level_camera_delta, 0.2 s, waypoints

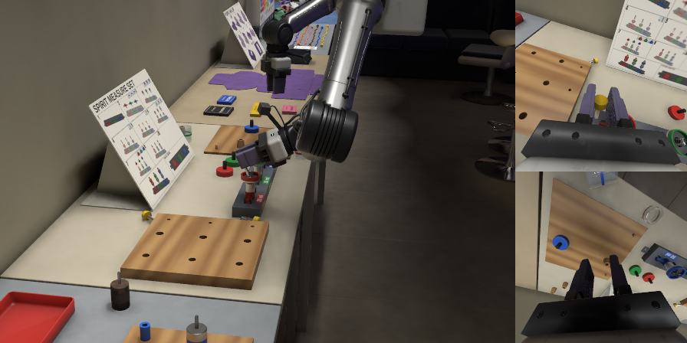R 68 513 2051, 0 100 0, 45 0 -89, 28. L -24 544 1490, -92 40 -2, -2 0 100, 20. Base. Camera 701, 1 36 93, 100 -2 0

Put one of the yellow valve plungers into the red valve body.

R500500500 L516486542500499531481 B500500500
